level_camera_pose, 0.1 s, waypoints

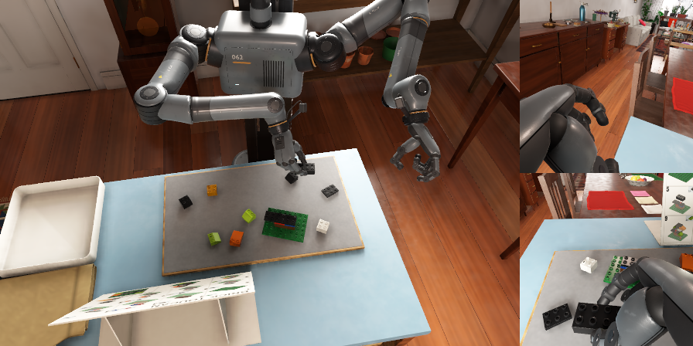R 107 931 718, 55 84 -4, -23 10 -97, 14, tips 16 26 123, 25 67 125, 6 45 64, -13 42 57. L 365 788 575, -44 74 -51, -76 0 65, 26, tips 17 -17 107, 27 -75 109, 6 -44 74, -13 -40 67. Base. Camera 1029, -2 80 60, 100 3 0
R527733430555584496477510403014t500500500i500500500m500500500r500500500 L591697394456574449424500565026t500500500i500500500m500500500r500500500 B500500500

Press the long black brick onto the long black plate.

R517732408554583491467511406000t503516495i499483495r500499500 Li500499500r500500499
